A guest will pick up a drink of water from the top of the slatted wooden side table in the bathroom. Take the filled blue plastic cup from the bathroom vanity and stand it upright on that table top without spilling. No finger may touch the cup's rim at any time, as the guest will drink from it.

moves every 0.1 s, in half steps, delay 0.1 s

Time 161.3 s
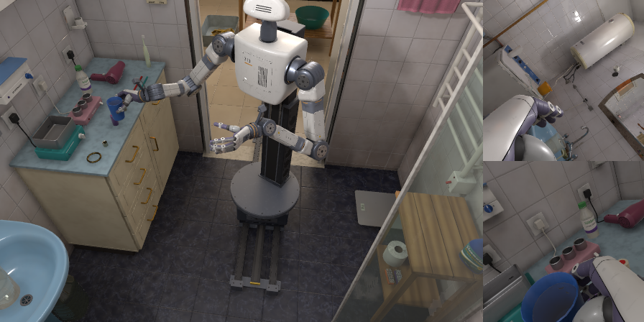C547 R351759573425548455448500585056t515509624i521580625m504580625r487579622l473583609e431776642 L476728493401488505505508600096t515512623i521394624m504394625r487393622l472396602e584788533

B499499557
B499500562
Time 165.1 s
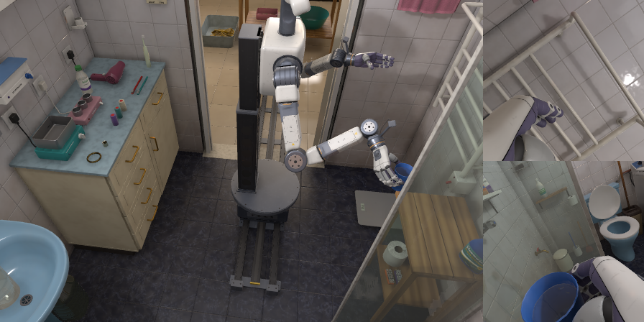C547 R655759467576548456450500413056t515509624i521580625m504580625r487579622l473583609e557776504 L666727615543488411411508456096t515512623i521394624m504394625r487393622l472396602e577788690

B499501527
B500501523
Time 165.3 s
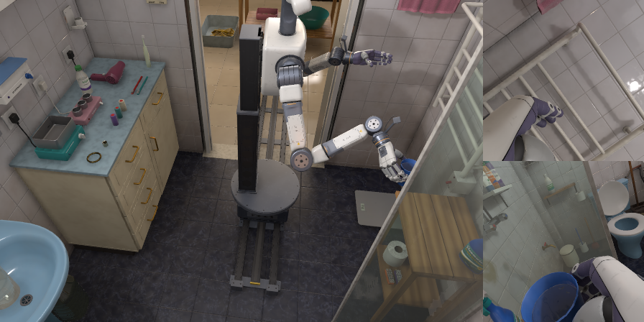C547 R662760473578549460454500411056t515509624i521580625m504580625r487579622l473583609e563776505 L666728621547488413413508452096t515512623i521394624m504394625r487393622l472396602e573788692

B501500518
B500500513
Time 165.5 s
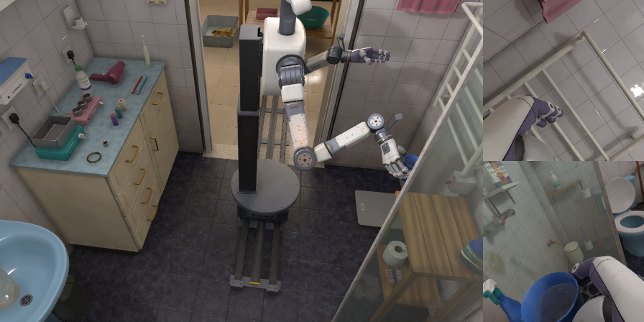C547 R667759478579548463458500409056t515509624i521580625m504580625r487579622l473583609e568776507 L665727626550488415415508449096t515512623i521394624m504394625r487393622l472396602e570788694

B499500508
B500500504
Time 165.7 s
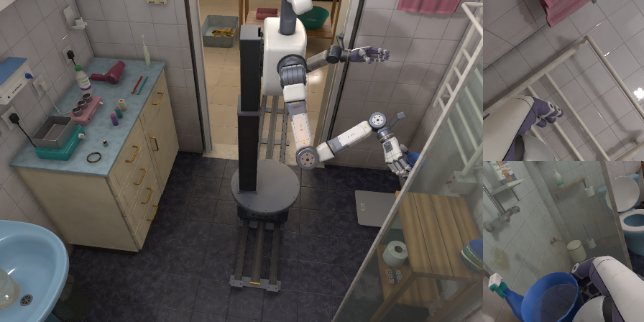C547 R669760479580549464459500409056t515509624i521580625m504580625r487579622l473583609e569776507 L665728628551488415415508448096t515512623i521394624m504394625r487393622l472396602e569788694

hold
hold
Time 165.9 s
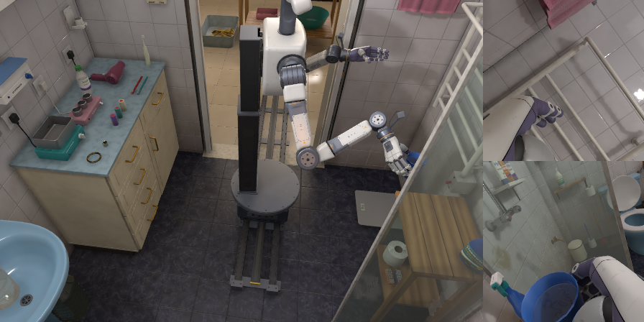C547 R669759480580548464459500409056t515509624i521580625m504580625r487579622l473583609e570776507 L665727628552488415415508447096t515512623i521394624m504394625r487393622l472396602e568788694

hold
hold
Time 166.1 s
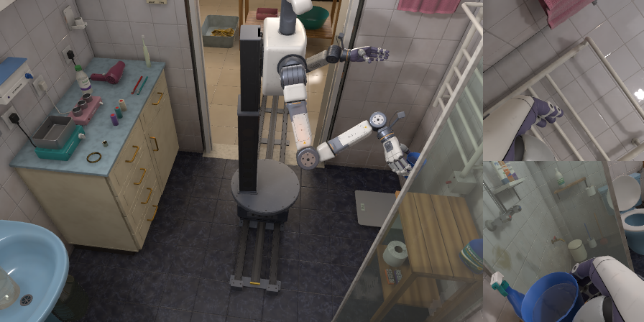C547 R669759480580549464459500409056t515509624i521580625m504580625r487579622l473583609e570776507 L665728628552488415415508447096t515512623i521394624m504394625r487393622l472396602e568788694

hold
hold
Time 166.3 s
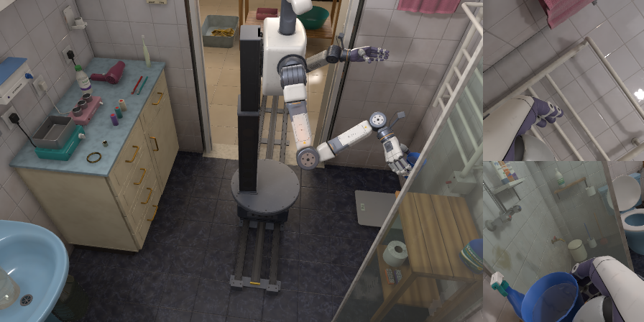C547 R669759480580548464459500409056t515509624i521580625m504580625r487579622l473583609e570776507 L665728628552488415415508447096t515512623i521394624m504394625r487393622l472396602e568788694

hold
hold
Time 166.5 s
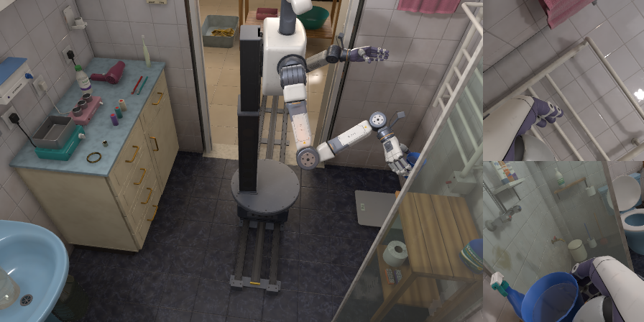C547 R669759480580548464459500409056t515509624i521580625m504580625r487579622l473583609e570776507 L665728628552488415415508447096t515512623i521394624m504394625r487393622l472396602e568788694

R512508496500498500500
R525518490500496500500
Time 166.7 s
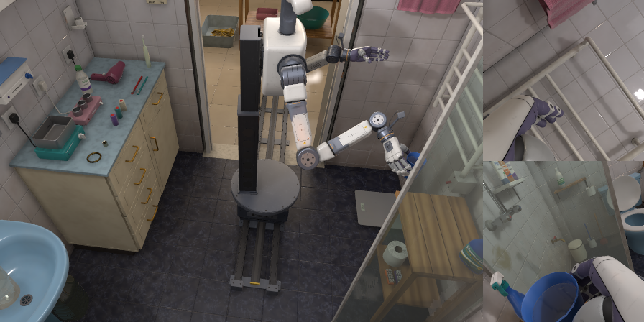C547 R669759480580548464459500409056t515509624i521580625m504580625r487579622l473583609e570776507 L665728628552488415415508447096t515512623i521394624m504394625r487393622l472396602e568788694

R543530485500492500500
R555540481500488500500
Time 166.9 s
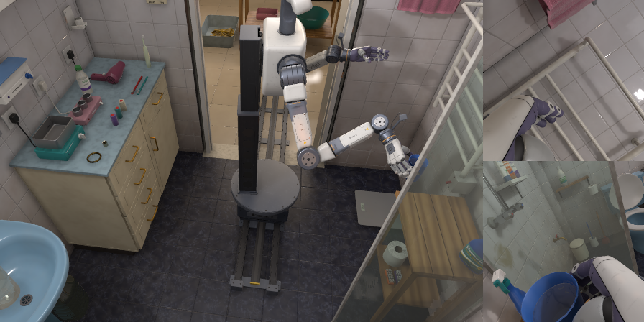C547 R673762479580549466461500408056t515509624i521580625m504580625r487579622l473583609e570776507 L665728628552488415415508447096t515512623i521394624m504394625r487393622l472396602e568788694

R568554475501484503500e518490495
R573564471501478503500e518488490
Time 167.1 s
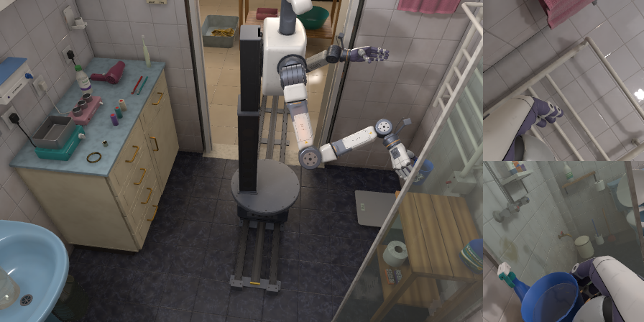C547 R679767477582549470465500406056t515509624i521580625m504580625r487579622l473583609e572775508 L665728628552488415415508447096t515512623i521394624m504394625r487393622l472396602e568788694

R574570469501476503500e518488490
R571578472501474503500e519490493
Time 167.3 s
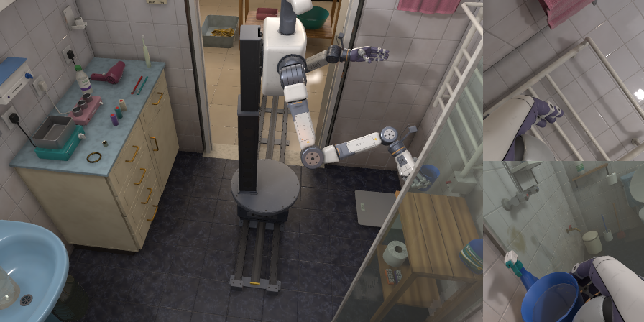C547 R687773474583550476473500404056t515509624i521580625m504580625r487579622l473583609e574774507 L665728628552488415415508447096t515512623i521394624m504394625r487393622l472396602e568788694

R564584474499474502500e519490496
R555590478502474501500e519492500
